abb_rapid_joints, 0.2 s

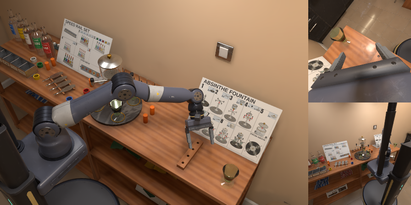R joints 42 72 33 -42 77 -81, 447 -553 169, -43 -50 -75, -76 65 0, 96. Torso joints 539. Base. Camera -373 -870 1290, 58 41 -71, 58 -82 0
MoveAbsJ [42.5,71.9,33.4,-42.4,77.3,-81.4], vmax, fine, tool0;
g_MoveTo 95.8;
Set_torso [539.0];
Set_base [0.0,0.0,0.0];

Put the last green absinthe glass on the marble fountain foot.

MoveAbsJ [46.7,70.8,38.0,-45.9,60.2,-94.0], vmax, fine, tool0;
Set_base [0.0,0.1,0.0];
